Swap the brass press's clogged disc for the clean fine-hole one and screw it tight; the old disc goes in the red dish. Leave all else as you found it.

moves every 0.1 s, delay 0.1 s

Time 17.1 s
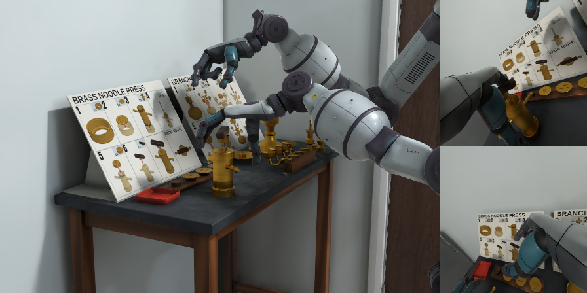C512 R493548689467573441413500549046t522513653i521603655m509554593e626576734 L504589643466594502594534495119t521532641i530380655m506381654e621581559

L493506501499501482500t500502499i500508500m500510500
L494505502499501484500t500504498m500505500
L496505501499501486500i500505500m500505500
L497503500500500489500t500503498i500506500m500506500
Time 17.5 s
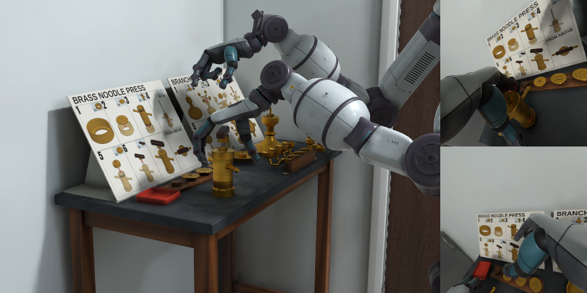C512 R493548689467573441413500549046t522513653i521603655m509554593e626576734 L502592643490600501599510493119t521535640i530389655m506389654e611577563

L498502500500500493500i500508500m500509500
L499502500500500496500i500505500m500505500
Li500505500m500505500
Lt500497502i500502500m500501500
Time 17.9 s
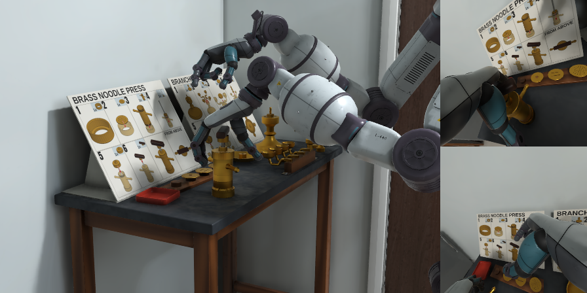C512 R493548689467573441413500549046t522513653i521603655m509554593e626576734 L502593643500600501600500493119t521536639i530397655m506398654e608576565

Lt500491505i500506500m500503500
Lt500497501i500502500
Lt500496501i500505500m500505500
Lt500495503i500503500
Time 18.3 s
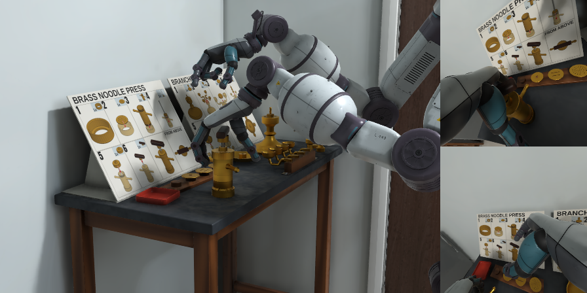C512 R493548689467573440413500549046t522513653i521603655m509554593e626576734 L502593643500600501600500493109t521531642i530401655m506401654e608576565

Lt501491506
Lt500490507
hold
Lt500493503
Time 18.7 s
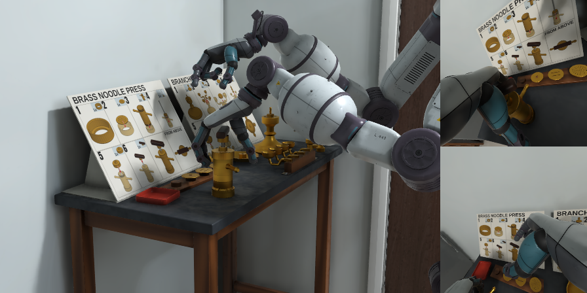C512 R493548689467573440413500549046t522513653i521603655m509554593e626576734 L502593643500600501600500493096t521520649i530404655m506404654e608576565

Lt500493503
Lt500491503
Lt500490502
Lt500490501
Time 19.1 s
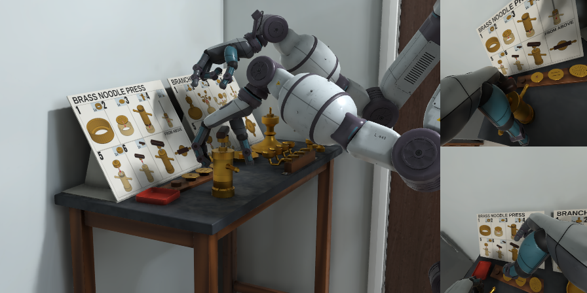C512 R493548689467573440413500549046t522513653i521603655m509554593e626576734 L502593643500600501600500493086t521511653i530404655m506404654e608576565

Lt500490500
Lt500490500
Lt500490500
Lt500490500
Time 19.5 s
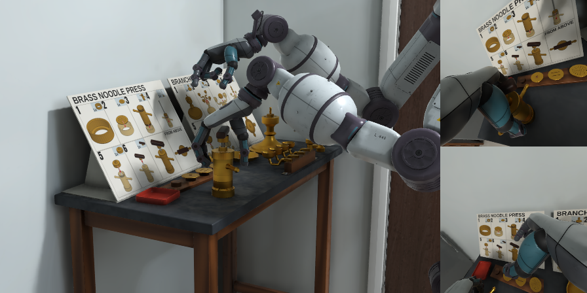C512 R493548689467573440413500549046t522513653i521603655m509554593e626576734 L502593643500600501600500493073t521497653i530404655m506404654e608576565

Lt500490500
Lt500489500
Lt500496500i500503500m500501500
Lt501487499i500509499m500505499
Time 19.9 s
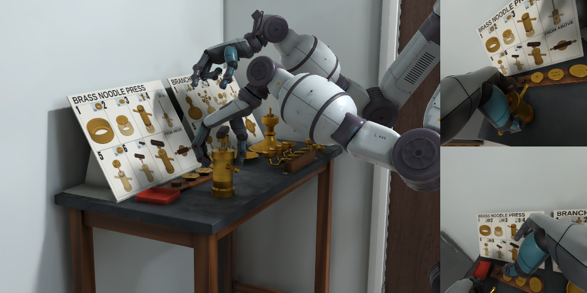C512 R493548689467573440413500549046t522513653i521603655m509554593e626576734 L502593643500600501600500493060t521484653i530404655m506404654e608576565

Lt500498500i500499500m499500500
Lt500498500i500501500m500501500
Lt500501500i500501500m500501500
Li500505500m500504500
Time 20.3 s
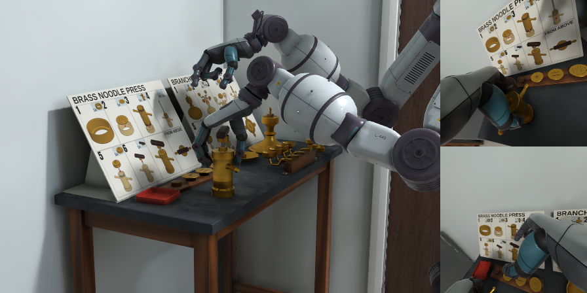C512 R493548689467573440413500549046t522513653i521603655m509554593e626576734 L502593643500600501600500493054t522481653i530408654m506406654e608576565

Li500504500m500504500
Li500504500m500504500
Li500505500m500504500
Li500499500m500504500
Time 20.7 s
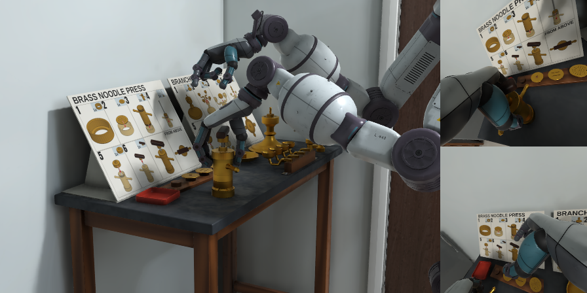C512 R493548689467573440413500549046t522513653i521603655m509554593e626576734 L502593643500600501600500493050t522482653i530412655m506411654e608576565

Li500499500m500504500
Lm500504500
Lt500497500i500501500m500499500
Lt500487499i500508499m500502499
Lt501476497i500514497m500506498
Lt502470494i500518495m500509497
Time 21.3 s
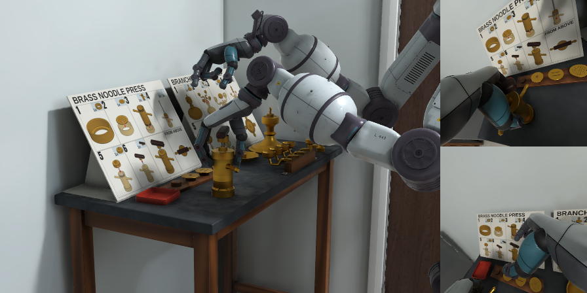C512 R493548689467573440413500549046t522513653i521603655m509554593e626576734 L502593643500600501600500493044t522478653i530413655m506415654e608576565

Lt502472494
Lt502471494i499520495m501511497
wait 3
L500494500
L499487501
L498472501
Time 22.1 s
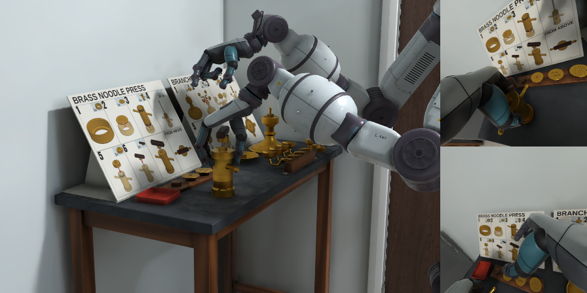C512 R493548689467573440413500549046t522513653i521603655m509554593e626576734 L502592643499600500600501493043t522478653i530414655m506415654e607576565

R500501500 L496461502
R500506497 L490452506
R500513493500501500500 L483450510
R499525485e509507492 L475452514e462477520
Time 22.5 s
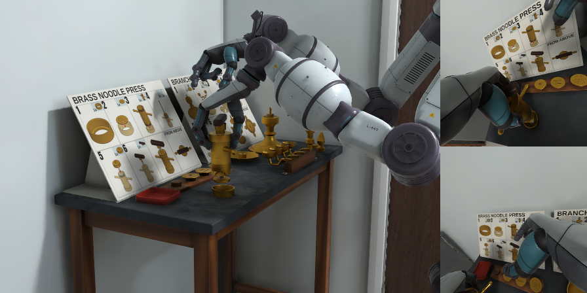C512 R493549689467573441413500549046t522513653i521603655m509554593e626576734 L500579644499600501600501493043t522478653i530414655m506415655e601573568

R499535478500502499500e511505502 L470456517e461474523
R500544473500502499500e513507499 L467458518e462473525
R502546472500502500500e515511491 L467458519e464471526
R505548469e514509496 L468458518
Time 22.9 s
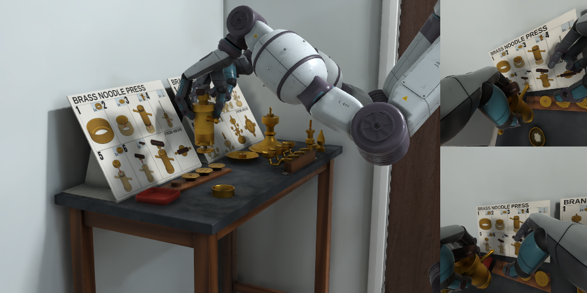C512 R492562680466574441414500551046t522513653i521603655m509554593e630579732 L488561651500600500600500493043t522478653i530414655m506415655e586563577

R507546468e514508496 L469457517
R509544468e515509491 L471460516
R512545467e513506496 L475466514e475468513
R514544466500499500500e513507496 L483475510e480473503
